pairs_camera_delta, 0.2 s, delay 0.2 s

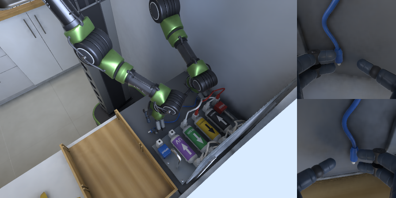R 14 130 864, -17 72 67, 57 63 -53, 32, tips 0 -25 129, 12 24 131, -12 24 131. L 251 -25 954, 32 39 86, -63 -59 50, 32, tips 0 25 130, 12 -24 131, -12 -24 131. Base. Camera 808, -4 -55 -83

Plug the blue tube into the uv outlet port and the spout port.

R: position x=+7 y=+8 z=-3 rotation rx=-0.3 ry=+1.6 rz=+1.5 grip=-12 thumb thumb_x=+0 thumb_y=+5 thumb_z=-1 index index_x=+0 index_y=-4 index_z=-1 middle middle_x=+0 middle_y=-4 middle_z=-1 | L: position x=+6 y=+8 z=-2 rotation rx=-0.9 ry=-1.1 rz=-2.1 grip=-12 thumb thumb_x=+0 thumb_y=-5 thumb_z=-1 index index_x=+0 index_y=+3 index_z=-1 middle middle_x=+0 middle_y=+4 middle_z=-1 | base forward=+0 left=+0 turn_left=+0.0
